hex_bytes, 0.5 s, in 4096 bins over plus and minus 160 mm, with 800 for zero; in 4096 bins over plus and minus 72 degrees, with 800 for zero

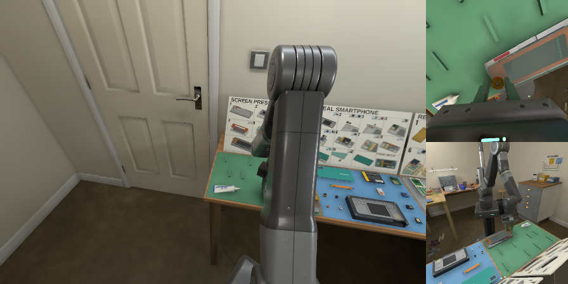R 236 677 522, 0 100 0, 82 0 -57, 33. Base. Camera 726, 0 63 78, 100 0 0

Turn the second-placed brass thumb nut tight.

8007FD7FE7FD7FE7D6FFA800800800
